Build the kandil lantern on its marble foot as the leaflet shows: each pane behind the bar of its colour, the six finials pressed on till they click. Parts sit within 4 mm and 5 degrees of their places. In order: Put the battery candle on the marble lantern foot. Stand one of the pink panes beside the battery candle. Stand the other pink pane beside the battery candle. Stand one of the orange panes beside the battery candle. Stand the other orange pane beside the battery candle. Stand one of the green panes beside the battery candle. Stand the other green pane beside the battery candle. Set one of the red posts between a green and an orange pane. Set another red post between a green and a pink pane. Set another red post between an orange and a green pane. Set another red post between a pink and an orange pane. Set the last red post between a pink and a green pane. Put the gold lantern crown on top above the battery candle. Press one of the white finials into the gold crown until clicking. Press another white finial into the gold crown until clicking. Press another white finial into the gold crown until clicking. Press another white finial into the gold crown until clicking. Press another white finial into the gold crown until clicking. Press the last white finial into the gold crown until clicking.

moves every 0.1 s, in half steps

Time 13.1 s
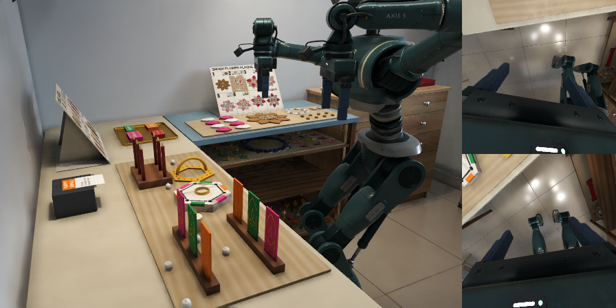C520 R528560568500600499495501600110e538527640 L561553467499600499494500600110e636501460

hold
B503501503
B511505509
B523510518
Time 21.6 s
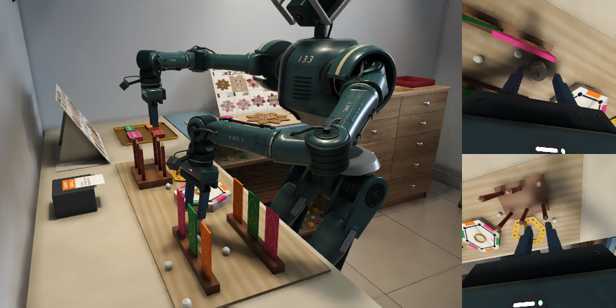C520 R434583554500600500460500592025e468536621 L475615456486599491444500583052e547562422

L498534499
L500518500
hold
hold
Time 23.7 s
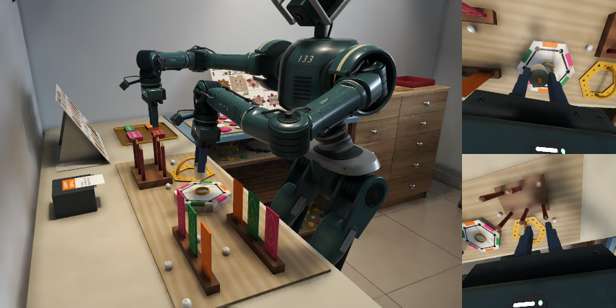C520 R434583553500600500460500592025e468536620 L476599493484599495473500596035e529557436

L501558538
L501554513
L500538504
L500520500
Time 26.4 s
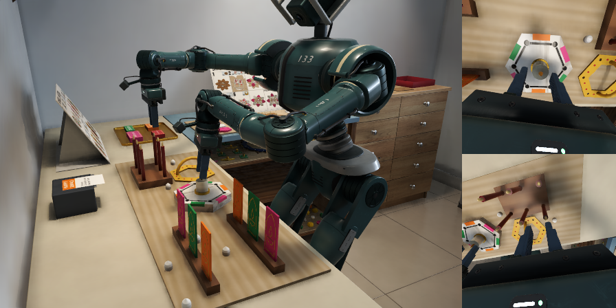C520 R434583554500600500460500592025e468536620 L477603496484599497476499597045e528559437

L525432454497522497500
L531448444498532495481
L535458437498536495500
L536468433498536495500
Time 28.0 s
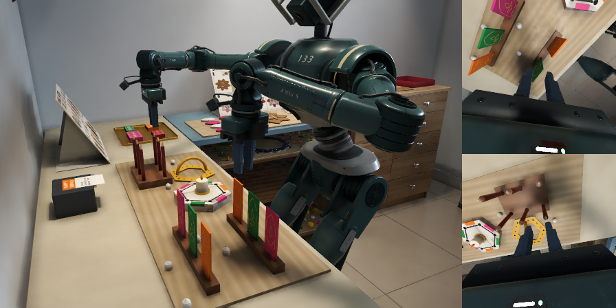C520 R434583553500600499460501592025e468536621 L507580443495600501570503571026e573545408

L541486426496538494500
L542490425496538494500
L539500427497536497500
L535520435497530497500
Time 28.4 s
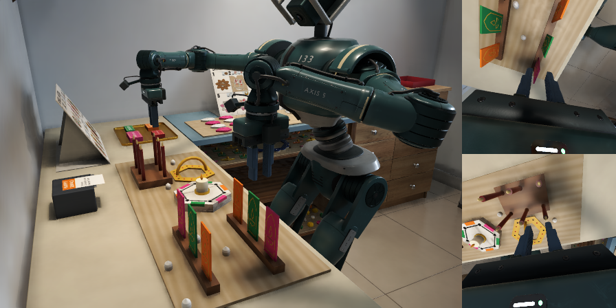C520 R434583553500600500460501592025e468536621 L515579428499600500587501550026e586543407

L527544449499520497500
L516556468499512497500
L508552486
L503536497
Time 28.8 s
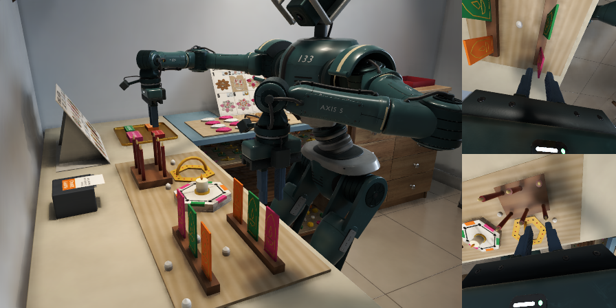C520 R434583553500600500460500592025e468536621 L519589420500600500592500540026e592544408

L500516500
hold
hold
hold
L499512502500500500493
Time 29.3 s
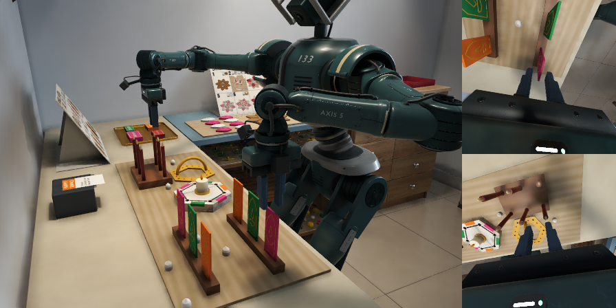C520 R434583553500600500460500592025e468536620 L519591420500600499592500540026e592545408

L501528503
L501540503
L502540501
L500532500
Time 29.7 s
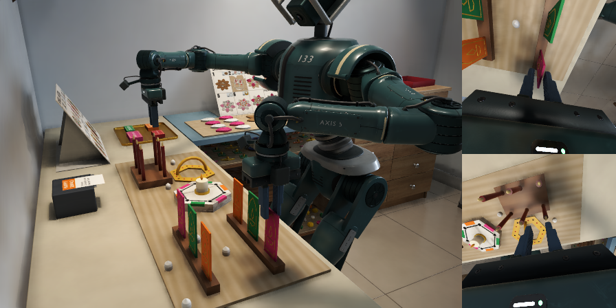C520 R434583553500600500460500592025e468536620 L519598421501600499592500540019e593546408

L500522500
L500512500
hold
L500500500
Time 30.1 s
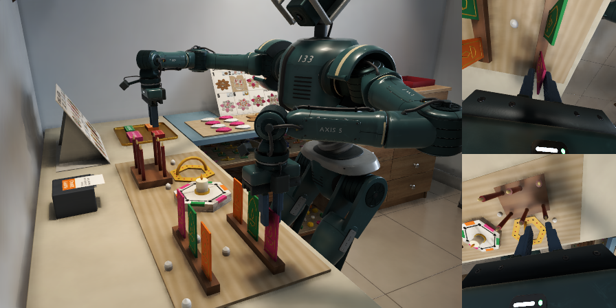C520 R434583553500600500460500592025e468536620 L519601421501600499592500540019e593547408

L500498500500500500481
hold
hold
hold
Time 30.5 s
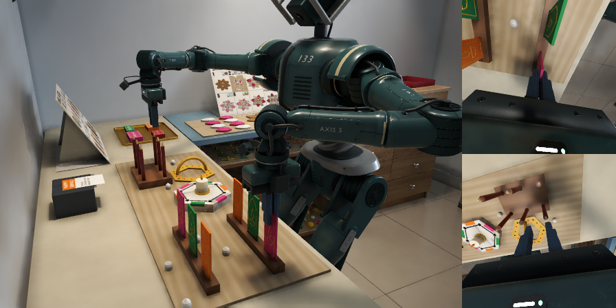C520 R434583553500600500460500592025e468536620 L519601421501600499592500540004e593547408

hold
hold
L500482500
L500462500
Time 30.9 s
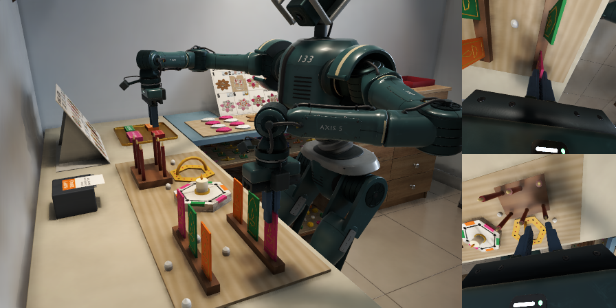C520 R434583553500600500460500592025e468536620 L519598421500600499592500540003e593547408

L500438500
L500422500e497476497
L498406499
L497398503
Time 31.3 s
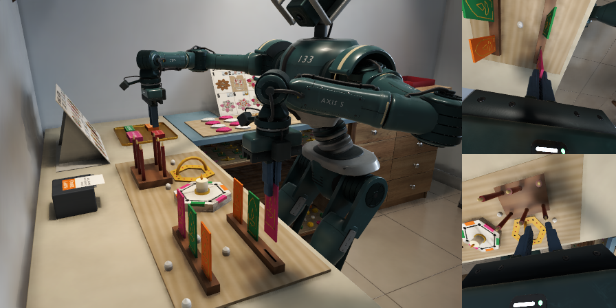C520 R434583553500600500460500592025e468536620 L519581421500600499591500540003e592542407

L488396517500500500500
L479406532500502500500
L464428556500514500500
L452452575500528500500
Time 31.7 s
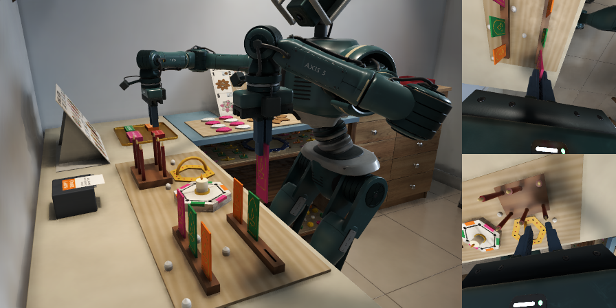C520 R434583553500600500460500592025e468536620 L514563430500600499594500534003e581539407

L444476587500534500500
Re498500499 L443492589500532500500e438424516
L445504589500532500500e444422519
L444506593502534501500e429446528
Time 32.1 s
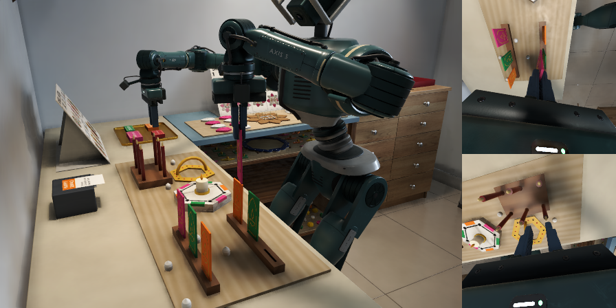C520 R434583553500600500460500592025e468536620 L502562448500600499599500510003e565529410

L439512598502536501500
L440514592500536500500
L442512592499536502500
L444510591501536503500
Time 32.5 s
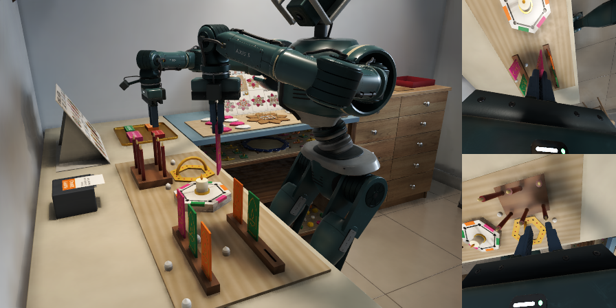C520 R434583553500600500460500592025e468536620 L490564468500600498599500484003e546527419

L444510591502536501500
L443510591500534500500e423492566
L443514591500532500500e431494568
L443516589501532503500e435498572
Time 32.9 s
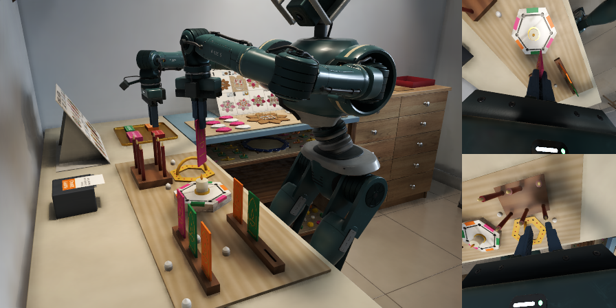C520 R434583554500600500460500592025e468536620 L477567487500600499592499460003e530526432

L446526588501532503500
L448538584499530502500
L454558574500524500500
L463576560500516500500
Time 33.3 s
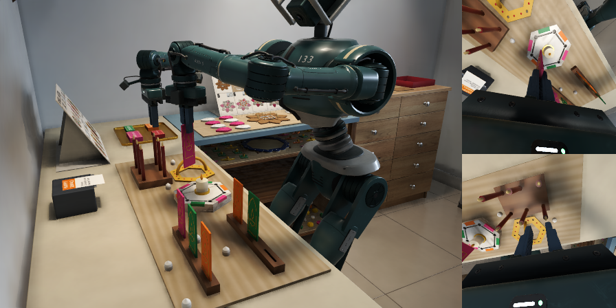C520 R434583554500600500460500592025e468536620 L467576504500600499582499443003e518530448

L476582535501508503500
L488578517
L497560503
L500538500e502512496
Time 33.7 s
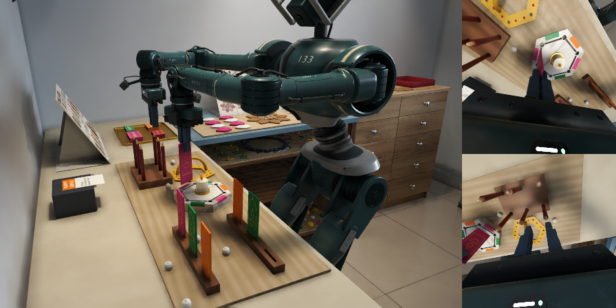C520 R434583553500600500460500592025e468536620 L465591507499600499581500441003e516538452

L501518498
hold
L501502498
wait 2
L500500500
hold
L501500503
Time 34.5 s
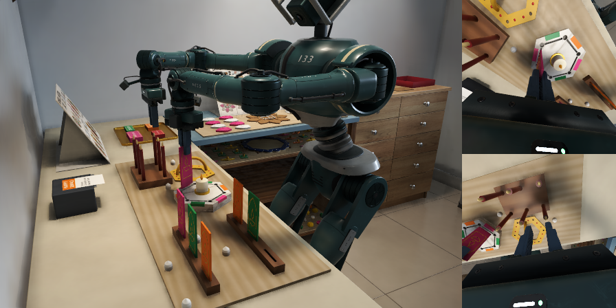C520 R434583553500600500460500592025e468536620 L465592507499600499581500441003e516538452

L503502503
L504506502
L500508500
L500510500
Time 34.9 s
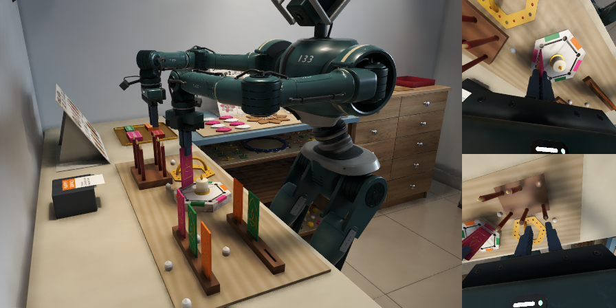C520 R434583553500600500460500592025e468536620 L465593507499600499581500441003e516539452

L500510500
L500514500
L500516500
L500522500
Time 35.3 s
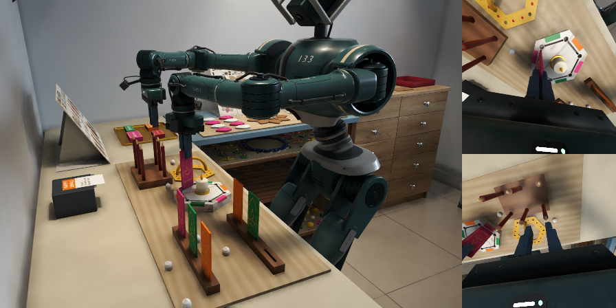C520 R434583553500600500460500592025e468536620 L465596507499600499581500441003e516541452

L500524500
L500516500
hold
hold
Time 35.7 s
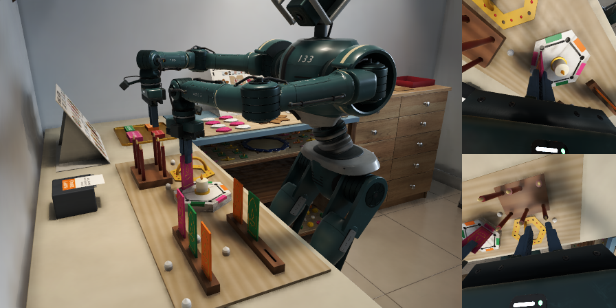C520 R434583553500600500460500592025e468536620 L465599507499600499581500441003e516542452

hold
L500500500500500500511
hold
hold
hold
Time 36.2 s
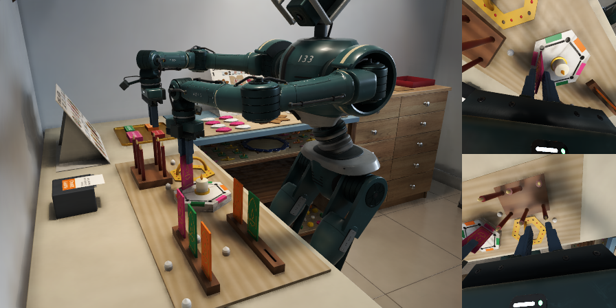C520 R434583553500600500460500592025e468536620 L465599507499600499581500441014e516542452

L500490500500500500508
L500470500
L500450489500498500500
L500436470500492500500
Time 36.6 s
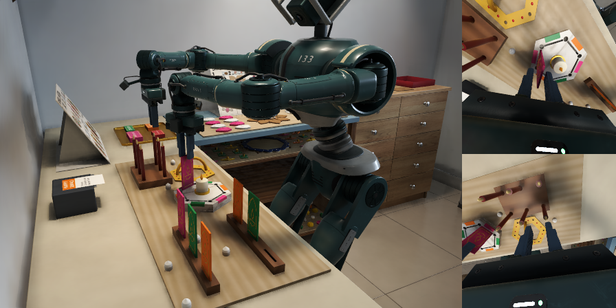C520 R434583554500600500460500592025e468536620 L465594507499600499581500442022e516540452

L501438448500482500504
L502454435500472500500
L504470427500464500500e526482455
L503480425501462498500e528482457
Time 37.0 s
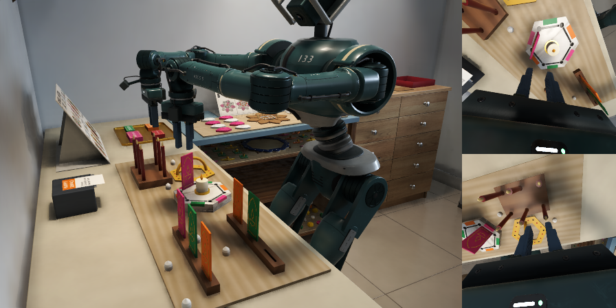C520 R434583553500600499460501592025e468536620 L466583494499600499591501458026e521535443

L503486425501462498500
L502490426500462500500
L503490429500464500500
L505492430498462499500
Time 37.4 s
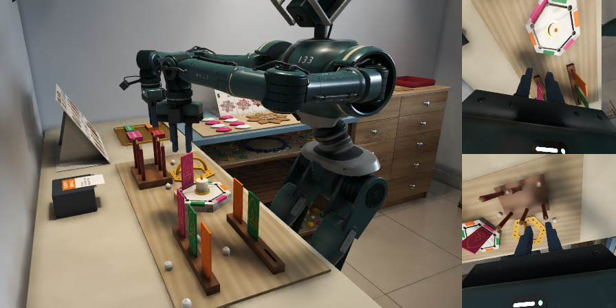C520 R434583553500600500460500592025e468536620 L466581479499600499599501484026e527533435

L502492431498462499500
L502490431500462500500
L503490429500464500500
L503490425500464500500
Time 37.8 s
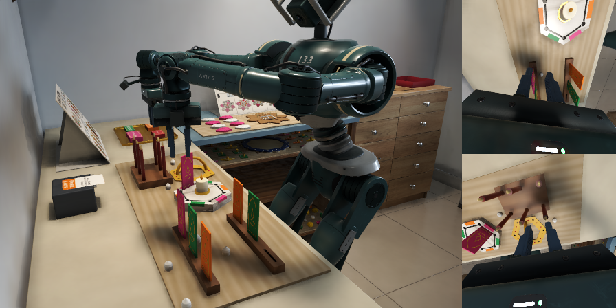C520 R434583553500600500460500592025e468536620 L467579464500600499599500512026e533533429

L503496425500464500500e526492476
L503504425500462500500
L502522435500468500500
L503548449500480500500
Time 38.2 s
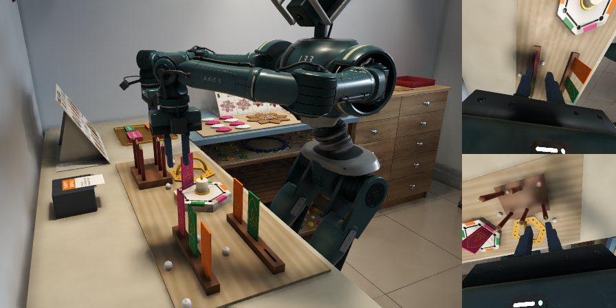C520 R434583553500600500460500592025e468536620 L468580449500600500593500537026e538533424

L502558466500490500500
L501554483
L499536497
L499516502
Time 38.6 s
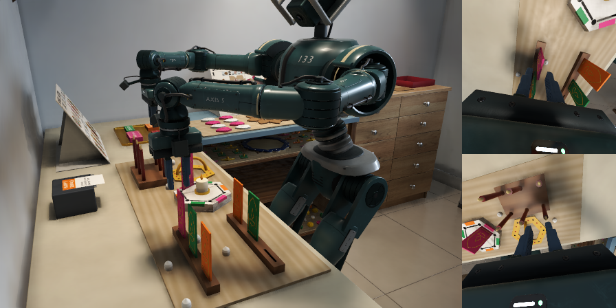C520 R434583553500600500460500592025e468536620 L468590444500600500591500541026e540538423

hold
L500500500
hold
L500506500500500500491
L499520502
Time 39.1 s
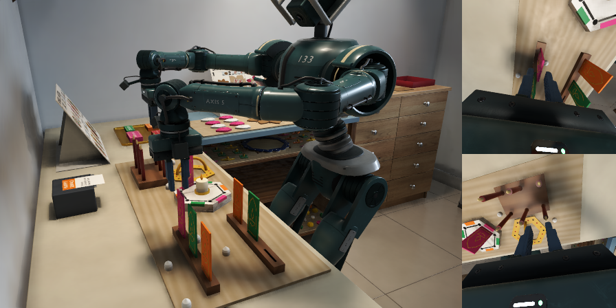C520 R434583553500600500460500592025e468536620 L468592444500600500591500541018e540539423

L499532502
L501540503
L502538501
L500528500
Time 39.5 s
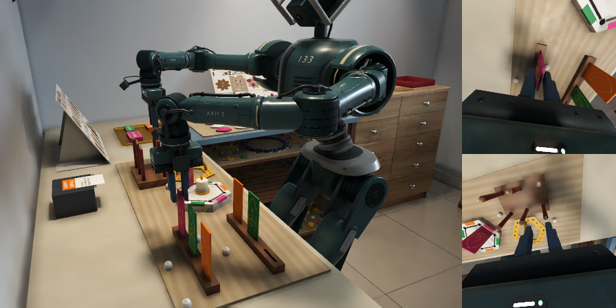C520 R434583553500600500460500592025e468536620 L468599445500600500591500541017e540542423

L500516500
L500506500
L500502500
L500500500500500500483
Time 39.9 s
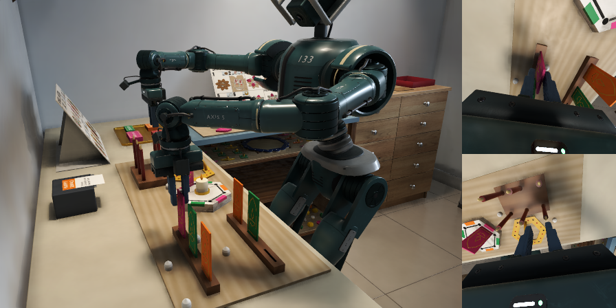C520 R434583553500600500460500592025e468536620 L468601444500600500591500541017e540543423

hold
hold
hold
hold
hold
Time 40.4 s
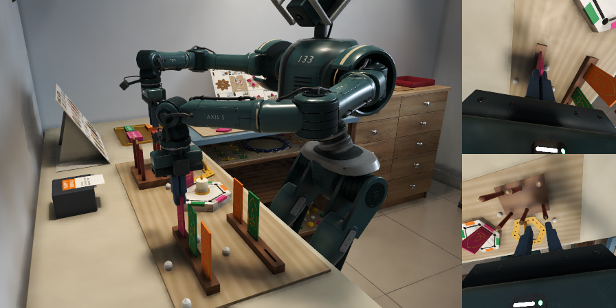C520 R434583553500600500460500592025e468536620 L468601444500600500591500541003e540543423

L500482500
L500464500e501476498
L503442508
L508434517500502500500
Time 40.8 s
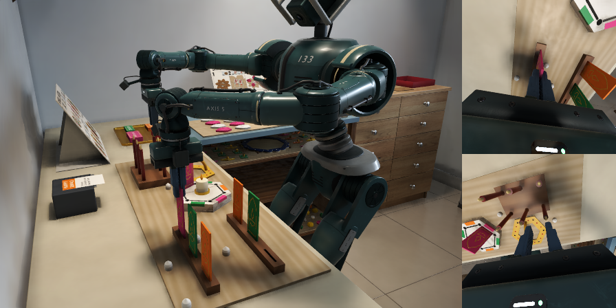C520 R434583553500600500460500592025e468536620 L468594445500600500591500541003e540539423

L513440530500514500500
L518456539498526499500
L521468546498534499500
L523476552500538500500
